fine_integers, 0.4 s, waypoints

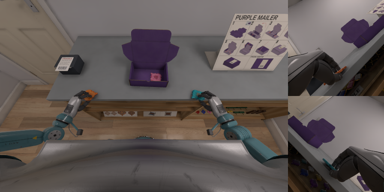R 396 -328 778, 69 19 -70, 67 17 72, 10, tips 15 33 123, 20 58 125, 4 59 125. L 396 318 778, 69 -19 -70, -68 18 -71, 9, tips 15 -35 123, 21 -58 125, 4 -61 125. Base. Head 0 63. Camera 156 0 1278, 45 0 -89, 0 -100 0
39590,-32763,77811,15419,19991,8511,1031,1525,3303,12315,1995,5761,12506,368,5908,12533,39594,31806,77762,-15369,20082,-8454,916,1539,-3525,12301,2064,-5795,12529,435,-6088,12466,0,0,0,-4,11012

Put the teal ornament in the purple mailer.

39580,-32773,78447,15497,20101,8379,0,1695,4778,11885,1973,4499,12020,455,4976,12135,39582,31791,78356,-15446,20149,-8365,0,1724,-4714,11913,2001,-4560,12065,427,-5565,12263,4,-1,0,-7,11011
